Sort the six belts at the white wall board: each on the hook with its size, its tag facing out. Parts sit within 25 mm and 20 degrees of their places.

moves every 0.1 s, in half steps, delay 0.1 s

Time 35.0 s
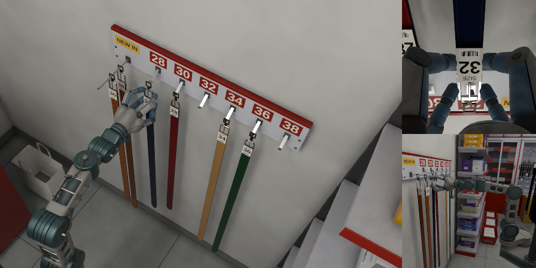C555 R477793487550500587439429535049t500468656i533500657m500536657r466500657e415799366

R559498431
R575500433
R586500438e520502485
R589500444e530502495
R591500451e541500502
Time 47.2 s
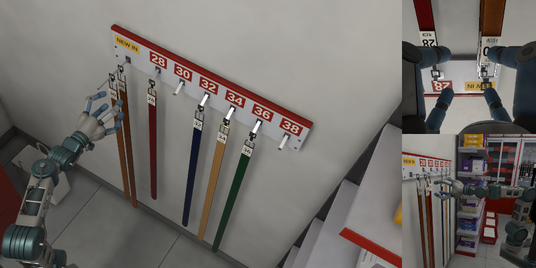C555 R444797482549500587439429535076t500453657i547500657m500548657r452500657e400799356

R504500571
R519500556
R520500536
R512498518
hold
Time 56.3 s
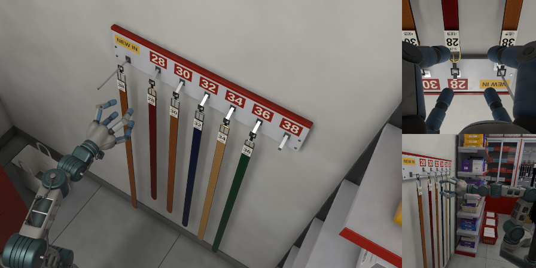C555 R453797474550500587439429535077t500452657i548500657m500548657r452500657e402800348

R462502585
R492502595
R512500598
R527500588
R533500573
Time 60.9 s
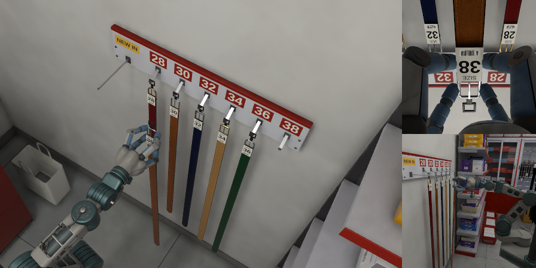C555 R486795446550500586439429536049t500468656i533500656m500536657r465500656e406809336

R612498467i471502486r530502485
R614498467t500518493i471502486r530502485
R613496469i471502486r530502485
R613496469i471502486r530502485
R611498471i471503486m500466483r530503485
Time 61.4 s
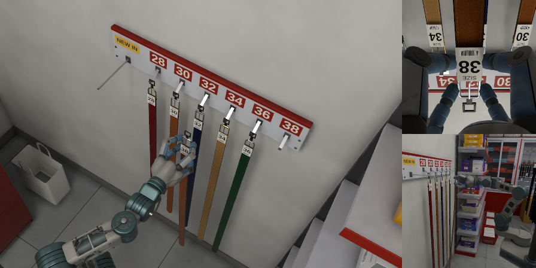C555 R515794439550500586439429536049t500468656i533500656m500536657r465500656e424804342

R611498471i471503486r530503485
R612498473i471503486r530503485
R612496473i471503486r530503485
R612498475i471503486r530503485
R612498475i471503486r530503485
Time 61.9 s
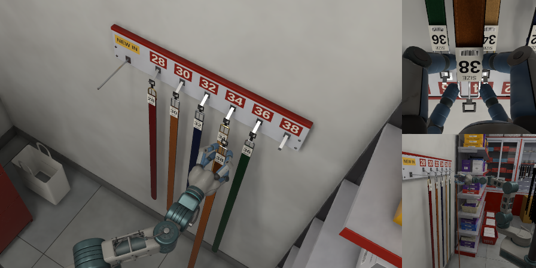C555 R545793432550500587439429536049t500468656i533500656m500536657r465500656e449799344

R613498478i471503486r530503485
R613498478i471503486r530503485
R606498480i471503486r530503485
R593496483i471503486r530503485
R575496488i471503486r530503485
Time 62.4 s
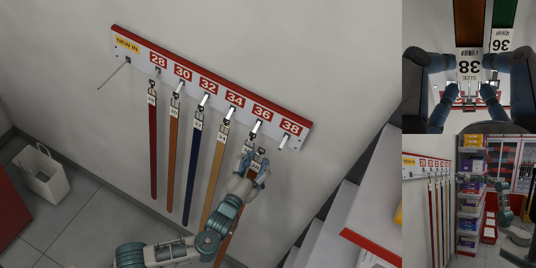C555 R574793426550501587439429536049t500468656i533500656m500536657r465500656e478803344

R553496493i471503486r530503485
R532496498t500517493i471503486r530503485
Ri471503486r530503485
Ri471503486r530503485
Ri471503486r530503485
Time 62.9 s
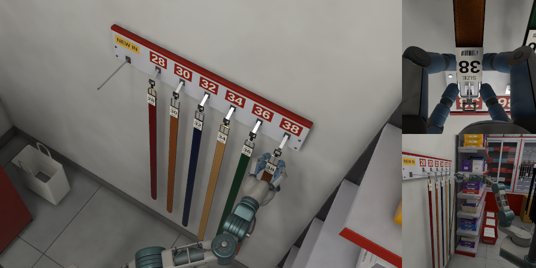C555 R584793425550500587439429535049t500468656i533500656m500536657r465500656e491809343

R500498498i471503486r530503485
Ri471504486r530503485
Ri471504486r530504485
Ri471504486r530504485
Ri471504486r530504485
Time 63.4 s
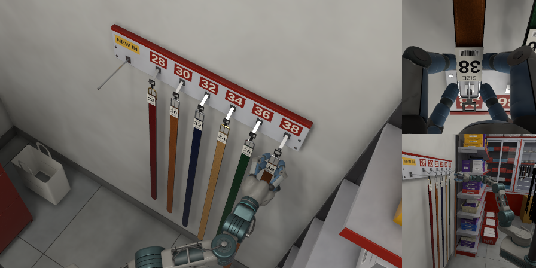C555 R584793425550500586439429535049t500468656i533500656m500536657r465500656e491809343

Ri471504486r530504485
Ri471504486r530504485
Ri471504486r531504485
R504500507i471504486r531504485
R510500517i471504486r531504485
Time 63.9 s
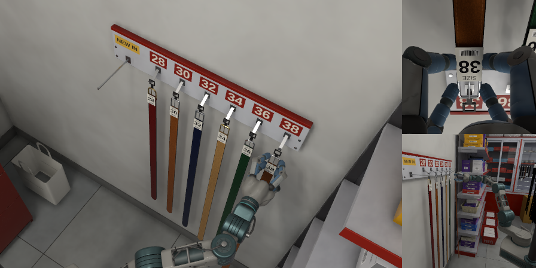C555 R584793425550500586439429536049t500468656i533500656m500536657r465500656e491809343

R512506524i471504486r531504485
R512510524i471504486r531504485
R511514519i471504486r531504485
R509514515t500516494i471504486r531504485
R504514507i471504486r531504485
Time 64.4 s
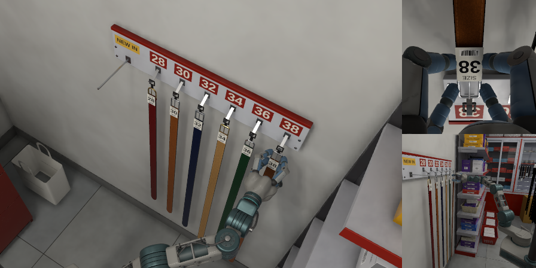C555 R587796431550500587439429535049t500468656i533500656m500536657r465500656e495811346

R500508502i471504486r531504485
R500504498i471504486r531504485
Ri471504486r531504485
Ri471504486r531504485
Ri471504486r531504485
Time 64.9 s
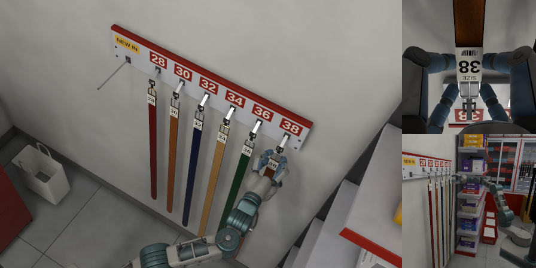C555 R588797431550500586439429535049t500468656i533500656m500536657r465500656e495812347

Ri471504486r531504485
Ri471504486r531504485
R500502500i471504486r531504485
Ri471504486r531504485
Ri471504486r531504485
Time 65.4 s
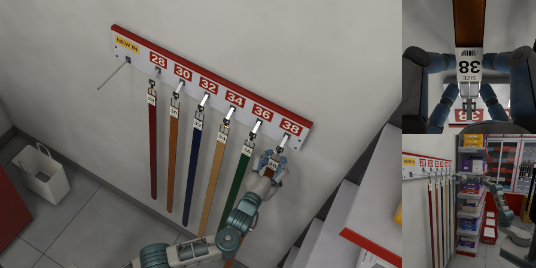C555 R588797431550500586439429535049t500468656i533500656m500536657r465500656e495812347

Rt500510497i482503493m500478491r519503492
Rt500502500i497500499m500496499r503500499
R500504500t500498500i502500500m500502500r498500500
Rt500497500i503500500m500503500r497500500
Rt500492500i507500500m500507500r493500500
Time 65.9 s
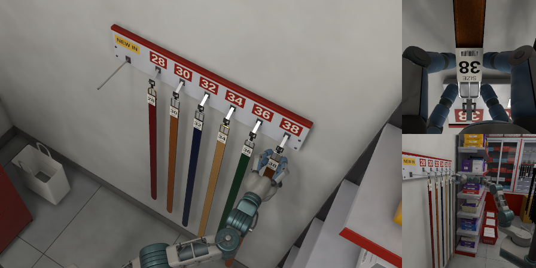C555 R588797431550500586439429535054t500466657i536500657m500539657r463500657e495811347

R502500500t500487500i512500500m500511500r488500500
Rt500488501i511500501r491500501
Rt500494501i506500501m500504500r495500501
Rr499500500
Rm500499500
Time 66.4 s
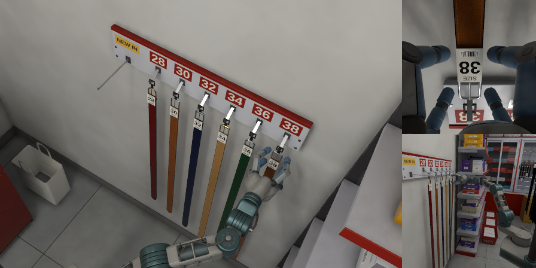C555 R588798431550500586439429535078t500452658i547500657m500549657r452500658e495812347

hold
hold
R491500485
R481500468
R468500446
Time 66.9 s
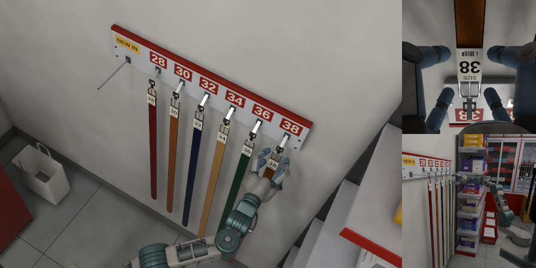C555 R587798429550500586439429536077t500452658i548500658m500548657r452500657e494811346

R461500434
R455500424
R454500422
R458500431
R467500444
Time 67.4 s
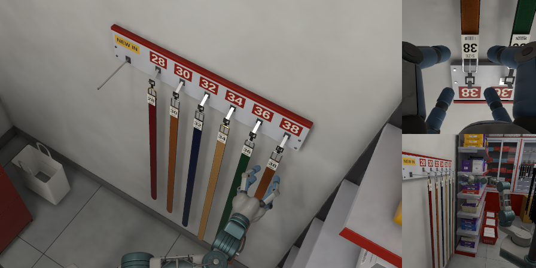C555 R576798411551499586439429536077t500452658i548500658m500548657r452500657e482803337

R475500461
R485500471
R491500487
hold
hold
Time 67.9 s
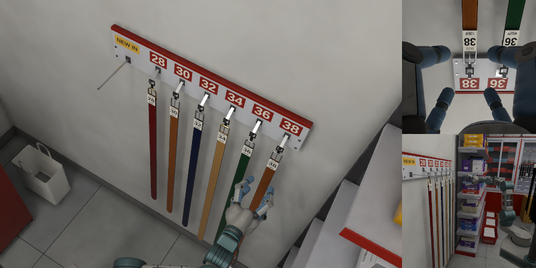C555 R571798403550500586439429536077t500452658i548500658m500548657r452500657e476801333

hold
hold
hold
hold
hold
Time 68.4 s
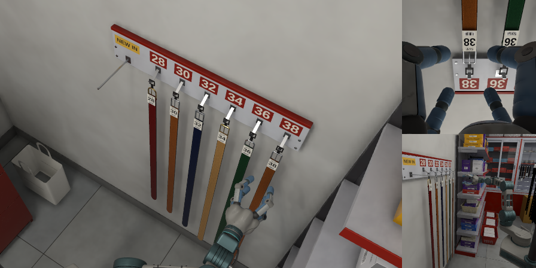C555 R571798403550500586439429535077t500452658i548500658m500548657r452500657e476801333

hold
hold
hold
hold
hold
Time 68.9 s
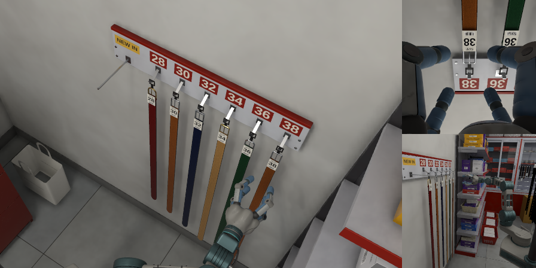C555 R571798403550500586439429535077t500452658i548500658m500548657r452500657e476801333

done
